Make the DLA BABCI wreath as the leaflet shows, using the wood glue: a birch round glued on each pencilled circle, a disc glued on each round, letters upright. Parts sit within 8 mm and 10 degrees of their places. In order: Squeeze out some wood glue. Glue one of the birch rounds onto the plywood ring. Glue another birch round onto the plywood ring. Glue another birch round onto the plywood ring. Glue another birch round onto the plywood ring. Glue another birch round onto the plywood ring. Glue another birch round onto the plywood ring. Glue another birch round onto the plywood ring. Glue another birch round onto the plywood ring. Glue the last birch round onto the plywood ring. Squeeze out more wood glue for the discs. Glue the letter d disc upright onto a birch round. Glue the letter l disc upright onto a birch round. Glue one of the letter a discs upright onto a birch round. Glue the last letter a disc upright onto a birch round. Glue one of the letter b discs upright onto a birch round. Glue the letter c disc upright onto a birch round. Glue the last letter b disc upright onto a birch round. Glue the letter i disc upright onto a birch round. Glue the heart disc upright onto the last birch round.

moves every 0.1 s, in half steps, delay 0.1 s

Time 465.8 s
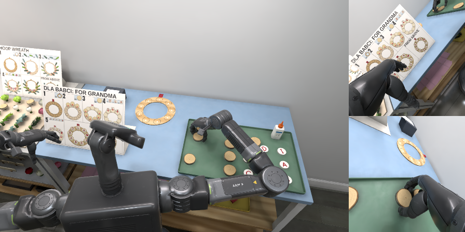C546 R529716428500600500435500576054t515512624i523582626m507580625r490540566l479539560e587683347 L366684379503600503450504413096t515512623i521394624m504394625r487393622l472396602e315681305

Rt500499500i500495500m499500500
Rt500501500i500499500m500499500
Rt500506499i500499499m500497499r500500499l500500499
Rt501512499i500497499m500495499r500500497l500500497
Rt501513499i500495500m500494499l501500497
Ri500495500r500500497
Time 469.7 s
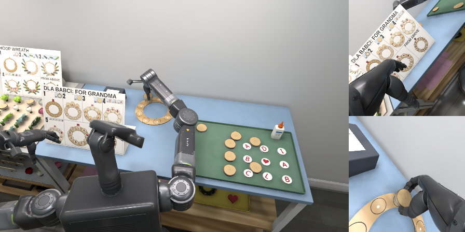C546 R457709500500600500482500598050t515513624i524579625m506578625r490543556l478542551e511679417 L366684379503600503450504413096t515512623i521394624m504394625r487393622l472396602e315681305

R504498495
hold
hold
hold
R502510496
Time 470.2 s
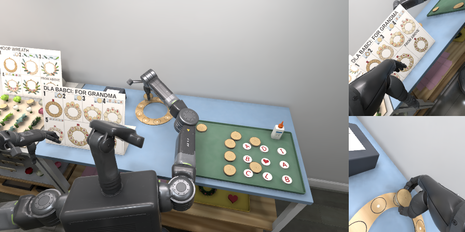C546 R457709500500600500482500598050t515513624i524579625m506578625r490543556l478542551e512679417 L366684379503600503450504413096t515512623i521394624m504394625r487393622l472396602e315681305

R502520496
R504528495
R502526496
R502522496
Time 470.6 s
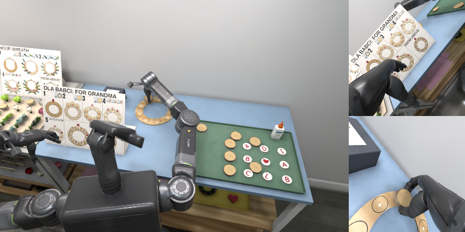C546 R457713499500600500482500598050t515513624i524579625m506578625r490543556l478542551e513681417 L366684379503600503450504413096t515512623i521394624m504394625r487393622l472396602e315681305

R501516497t501510499i499496500m500495499
Rt500503500i500499500m500498500
Rt500499500i500501500m500501500
R502498499t500499500i500501500m500501500
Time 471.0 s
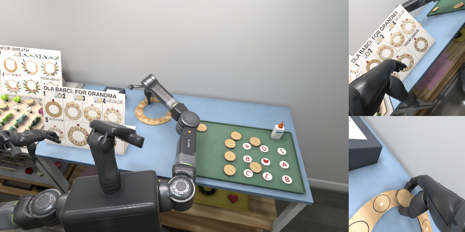C546 R457716499500600500482500598052t515512625i524580626m506579626r490543556l478542551e514683417 L366684379503600503450504413096t515512623i521394624m504394625r487393622l472396602e315681305

Rt500498500i500502500m500502500
Rt500498500i500502500m500503500
Rt500498500i500503500
Rt500499500i500502500m500503500r500499501l500499501
Rr500499502l500498504
Rt500501500m500501500r500498506l500499503
